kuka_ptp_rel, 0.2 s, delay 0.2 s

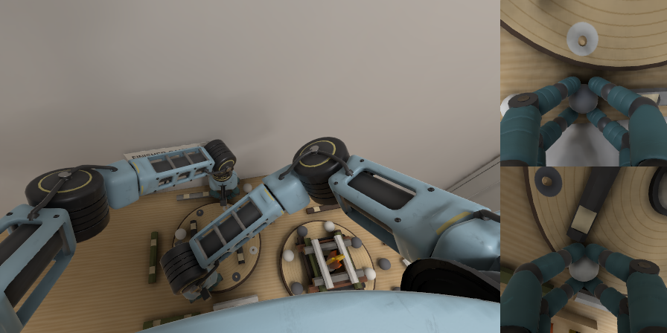R joints 62 -6 -117 95 -122 72 -2, 217 89 797, 0 0 -100, 42 -91 0, 0, tips 20 -6 130, 19 9 130, -19 7 130, -19 -6 130. L joints 64 4 -104 60 -111 63 148, 480 -1 777, 7 0 -100, 12 99 1, 7, tips 19 12 132, 19 -11 131, -19 -14 132, -19 11 131. Torso joints 775. Base. Camera 123 -13 1462, 54 -11 -84, -19 -98 0

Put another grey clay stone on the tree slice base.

R: SET_thumb({thumb_x -0.2, thumb_y -5.5, thumb_z 1.3})
R: SET_index({index_x 0.0, index_y 5.4, index_z 1.5})
R: SET_middle({middle_x 0.0, middle_y 6.4, middle_z 1.7})
R: SET_ring({ring_x 0.0, ring_y -6.7, ring_z 1.9})
L: GRIP(0.2)
L: SET_thumb({thumb_x 0.1, thumb_y -3.7, thumb_z -1.9})
L: SET_index({index_x 0.0, index_y 6.5, index_z -2.6})
L: SET_middle({middle_x 0.0, middle_y 6.7, middle_z -2.9})
L: SET_ring({ring_x 0.0, ring_y -1.5, ring_z -2.5})
